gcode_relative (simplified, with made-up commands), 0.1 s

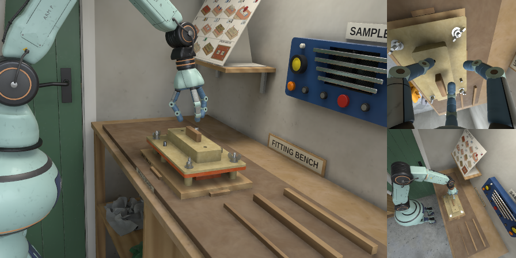R 491 -27 169, 16 -17 -97, 76 -61 23, 59, tips 0 -45 147, 29 17 147, -29 17 147. Base. Camera -24 -1071 475, 43 86 -29, 90 -43 6

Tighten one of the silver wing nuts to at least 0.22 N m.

G91 G1 X-5.5 Y3.0 Z-0.5 A0.0 B0.1 C1.5 S37.7
M100 (thumb) 0.0 3.2 0.0
M100 (index) -3.0 -1.8 0.0
M100 (middle) 3.0 -1.7 0.0
